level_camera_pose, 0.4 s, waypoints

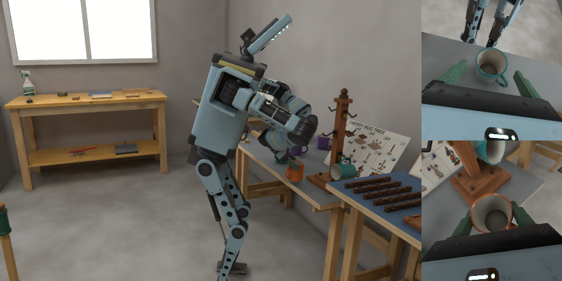R 438 599 1513, 74 65 -19, -25 1 -97, 78. L 466 596 1837, -73 64 -24, -32 0 95, 103. Base. Camera 706, 0 29 96, 100 0 0
R609650628574565481475501403078 L616649709427564476468500595103 B500500500

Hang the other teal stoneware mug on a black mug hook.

R609650628574565481475500403068 L608657706427563475467500594104
